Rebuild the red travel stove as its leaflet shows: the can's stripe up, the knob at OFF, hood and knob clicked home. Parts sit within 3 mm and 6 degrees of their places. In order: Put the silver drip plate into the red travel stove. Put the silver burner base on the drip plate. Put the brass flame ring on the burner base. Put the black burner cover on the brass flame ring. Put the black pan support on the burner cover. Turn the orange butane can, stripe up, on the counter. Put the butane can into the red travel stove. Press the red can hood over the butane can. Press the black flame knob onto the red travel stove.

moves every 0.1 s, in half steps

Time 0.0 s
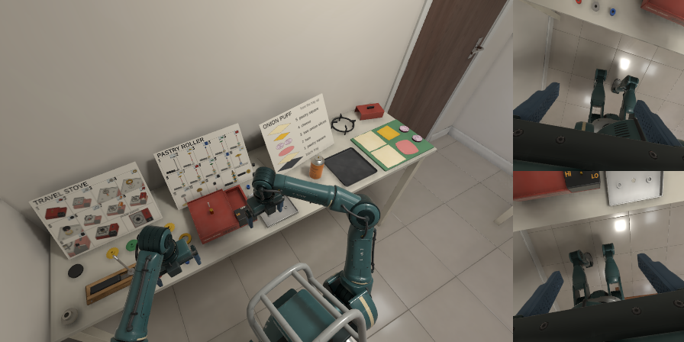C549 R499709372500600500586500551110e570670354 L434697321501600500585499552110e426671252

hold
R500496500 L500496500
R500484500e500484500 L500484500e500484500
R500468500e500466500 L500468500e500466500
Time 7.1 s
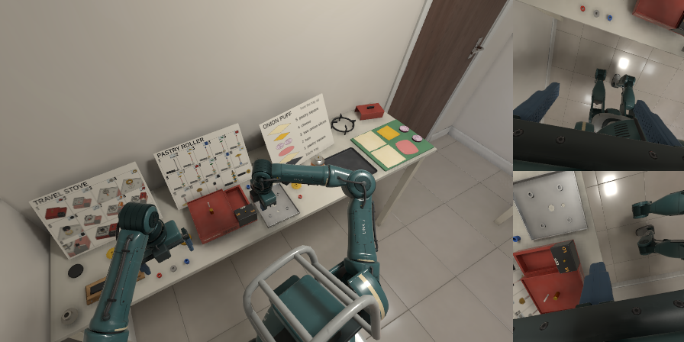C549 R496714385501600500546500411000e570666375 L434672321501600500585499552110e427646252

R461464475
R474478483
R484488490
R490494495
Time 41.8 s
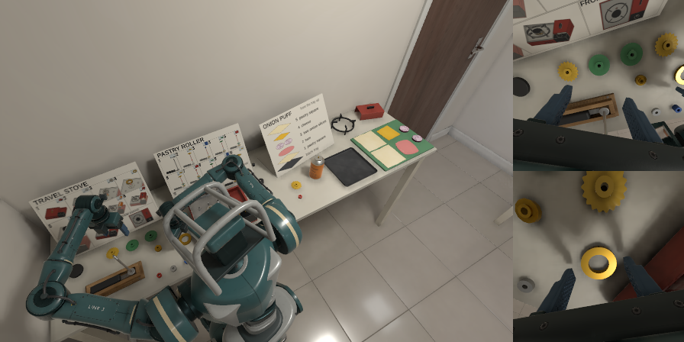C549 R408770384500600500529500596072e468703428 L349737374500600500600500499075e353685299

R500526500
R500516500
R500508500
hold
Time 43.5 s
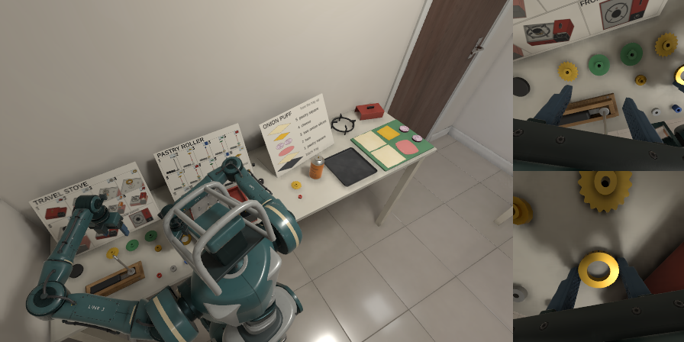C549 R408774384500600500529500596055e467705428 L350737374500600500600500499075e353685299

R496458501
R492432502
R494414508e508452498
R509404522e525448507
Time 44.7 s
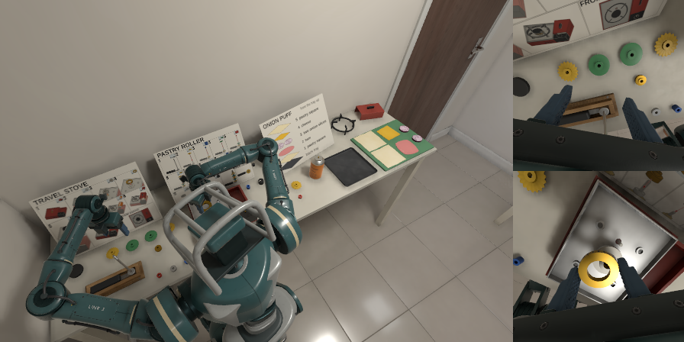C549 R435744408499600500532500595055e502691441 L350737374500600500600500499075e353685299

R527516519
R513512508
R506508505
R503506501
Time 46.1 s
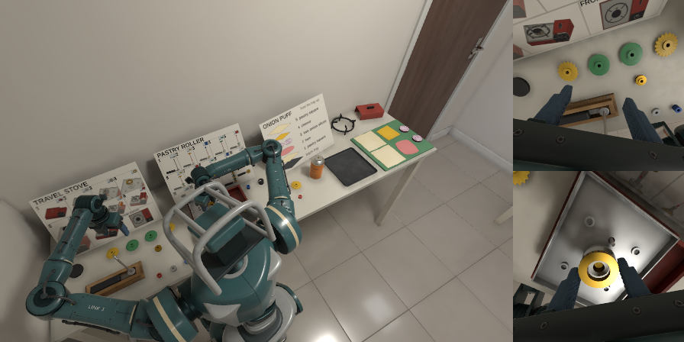C549 R437750410500600499532501595055e506695442 L350737374500600500600500499075e353685299

R500508500
R500508500
R500510500
R500510500
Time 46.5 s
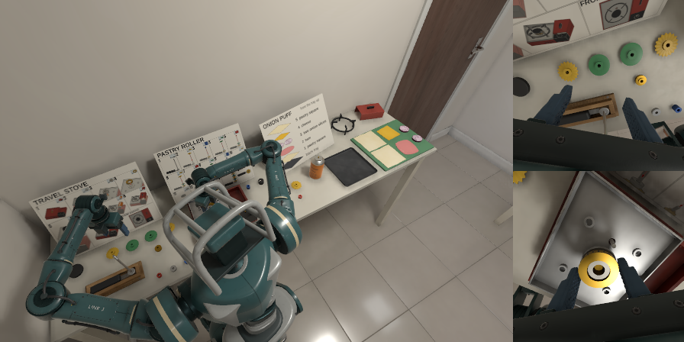C549 R437752410500600499532501595055e506696442 L350737374500600500600500499075e353685299

R500510500
R500510500
R500510500
R500508500
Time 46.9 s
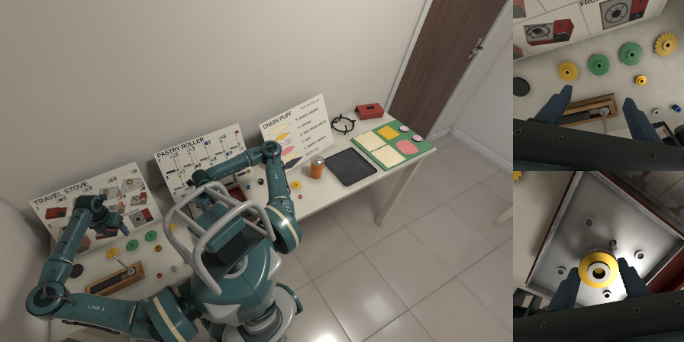C549 R437754410500600499532501595055e506697442 L350737374500600500600500499075e353685299

R500508500
R500510500
R500500500
hold
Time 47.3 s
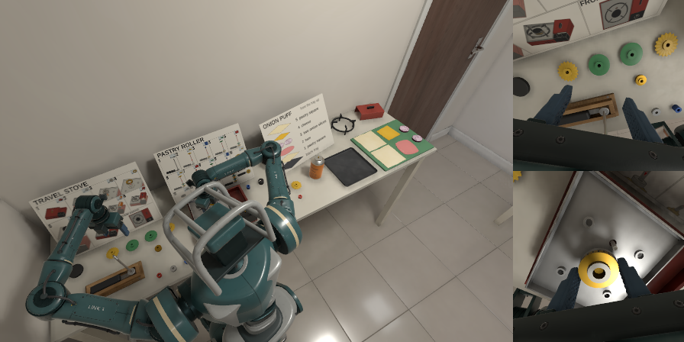C549 R437754410500600500532501595055e506697442 L349737374500600500600500499075e353685299

hold
hold
hold
hold
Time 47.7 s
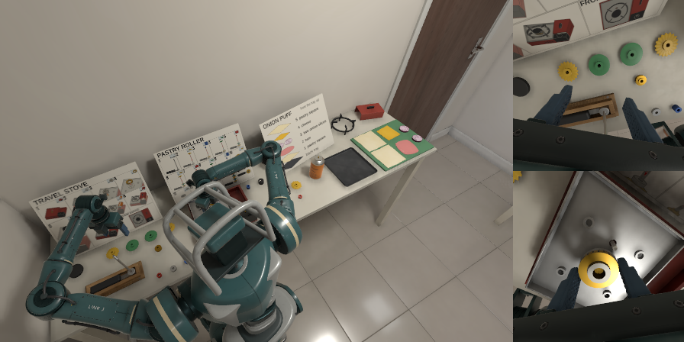C549 R437754410499600499532501595055e506697442 L350737374500600500600500499075e353685299

R500500500500500500511
hold
hold
hold
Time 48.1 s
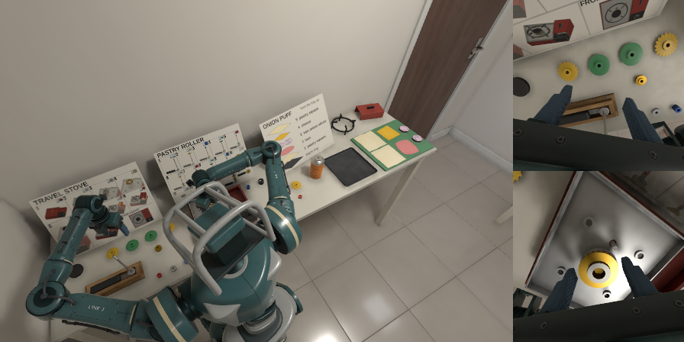C549 R437754410499600499532501595066e506697442 L350737374500600500600500499075e353685299

R500490500 L491504497
R502468499 L474514489
R508448506500512500500 L450526480
R519440515500534500500 L428536470
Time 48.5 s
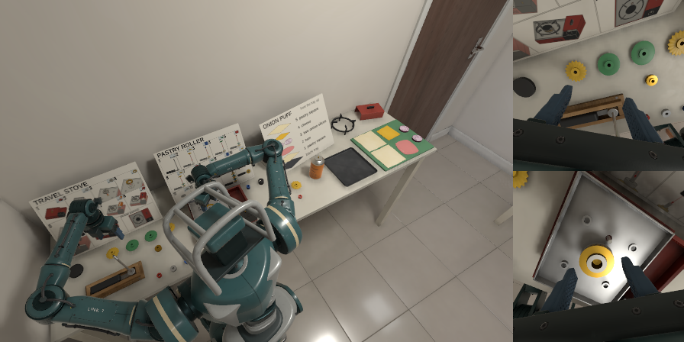C549 R438746411499600500538501592066e507695442 L342741371501600500600499499075e352687297

R534442529500554500500 L413542463500502500500
R550446539499568498500 L406542461e493522479
R564450549499576498469 L403540459e496516487
R573454557500578500500 L403536459
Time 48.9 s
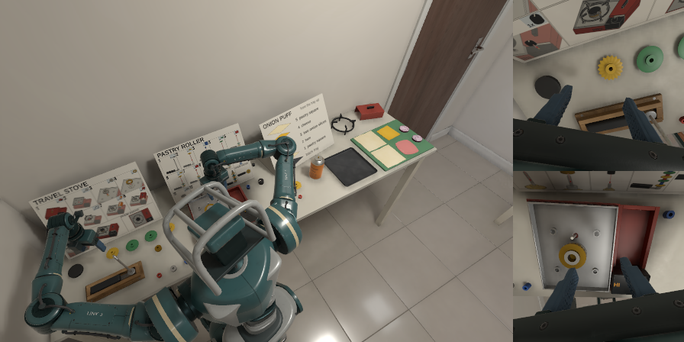C549 R450735420500600500579500561058e519690441 L322750362501600500600499498075e351692293

R579460565500578500500e591496484 L403536459501502502500
R585466570499578498500e592502479 L406534461
R588474571499578498500e585512477 L415532462
R588484571500576500500e576520476 L430530470
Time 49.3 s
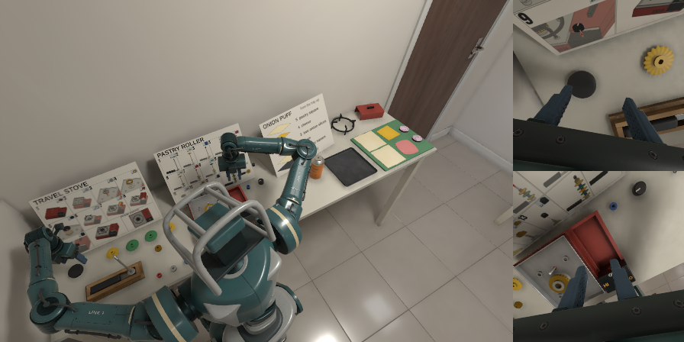C549 R468728435500600500600500507035e539691437 L302757353501600501600499497075e350697294

R577490566500572500500e564520478 L447528479
R563494553499564498500 L469524489
R548498539499552498500 L484518495
R534502527502536499500 L493514498
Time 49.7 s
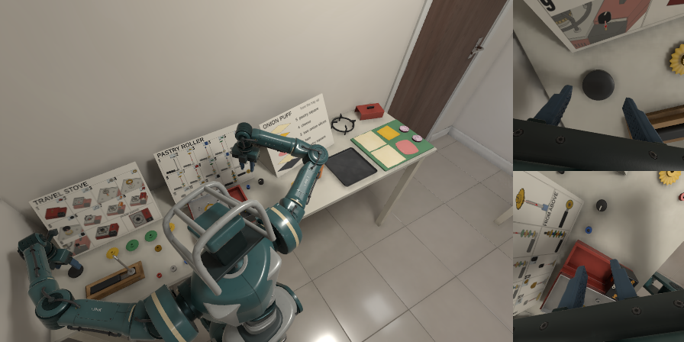C549 R480727446500600499593500463035e550695433 L296762350500600501600500497075e349701298

R521502519502522499500 L498508501
R512500511499512498500
R506500506
R503502503500502500500
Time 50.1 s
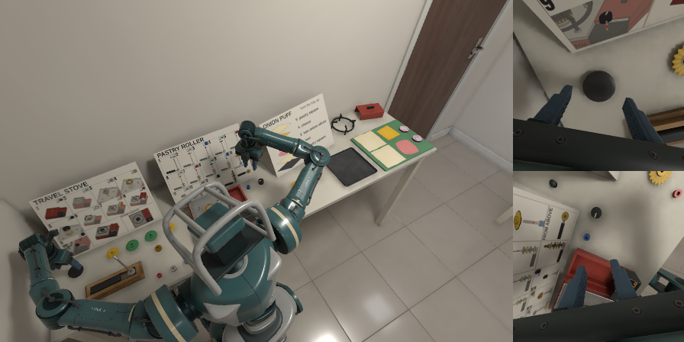C549 R482727448500600499590499456035e552696432 L296763350500600501600500497075e349701298

hold
hold
hold
L500522500
L500544500
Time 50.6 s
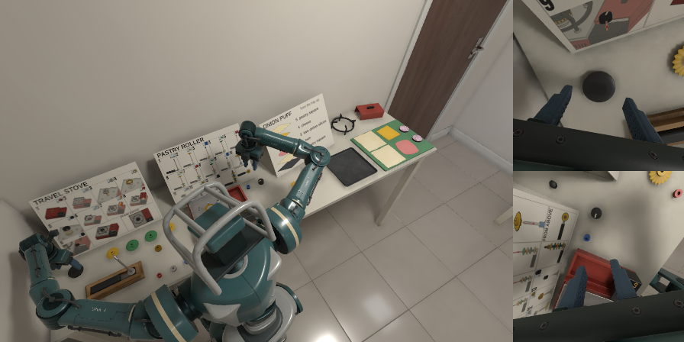C549 R483727448500600500590500456035e552697432 L296764350500600501600500497075e349702298

L500550500
L501538502500502500500
L501524502
L500514500
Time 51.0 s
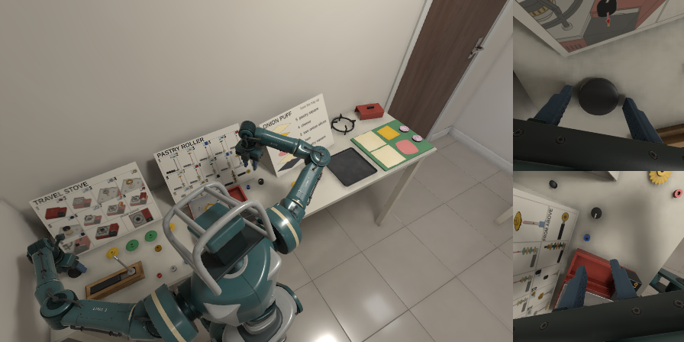C549 R483727448500600500590500456035e552697432 L296773351500600500600500496075e349706299

L500508500
hold
hold
L500500500500500500460
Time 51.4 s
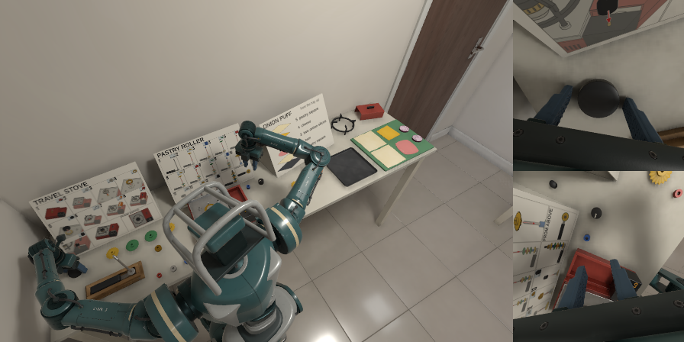C549 R483727448500600500590500456035e552697432 L296774351500600500600500497075e349706299

L500500500500500500460
L500500500500500500460
L500500500500500500460
L500500500500500500490
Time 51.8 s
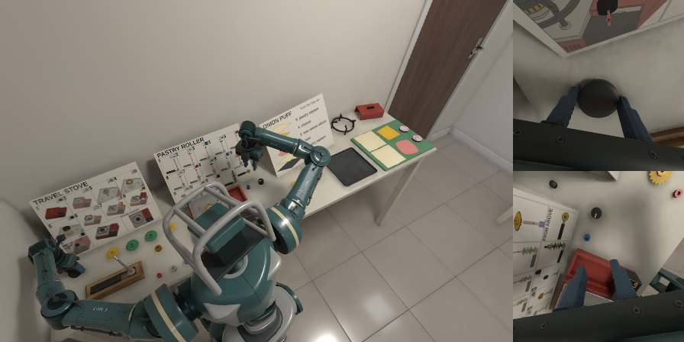C549 R483727448500600500590500456035e552697432 L296774351500600500600500497057e349706299

L500500500500500500490
L500500500500500500490
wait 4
L503472501
L509442503
L531418513e501456485
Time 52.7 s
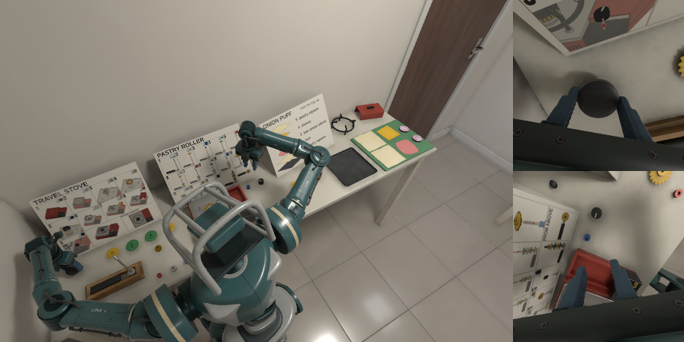C549 R483727448500600500590500456035e552697432 L297768351500600501600500497057e349704297

L558414524
L582424533
L596440539
L604454545e505470496
